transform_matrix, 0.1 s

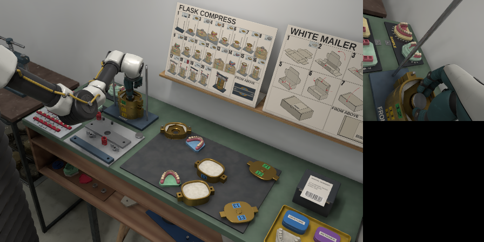R 536 -461 111, 0 0 -100, 98 18 0, 27, tips 15 26 125, 24 67 125, 6 68 126, -10 42 60, -22 40 54. Base. Camera -744 -699 934, 80 1 -59, 4 -100 5
matrix: -0.183 0.983 0.000 0.536 0.983 0.183 0.001 -0.461 0.001 0.000 -1.000 0.111; gripper: 0.027; thumb: 0.015 0.026 0.125; index: 0.024 0.067 0.125; middle: 0.006 0.068 0.126; ring: -0.010 0.042 0.060; little: -0.022 0.040 0.054
base: 0.000 0.000 0.000

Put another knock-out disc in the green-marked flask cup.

matrix: -0.183 0.983 0.000 0.537 0.983 0.183 0.000 -0.461 0.000 0.000 -1.000 0.108; gripper: 0.012; thumb: 0.015 0.033 0.124; index: 0.024 0.065 0.125; middle: 0.006 0.064 0.125; ring: -0.011 0.042 0.060; little: -0.021 0.040 0.054
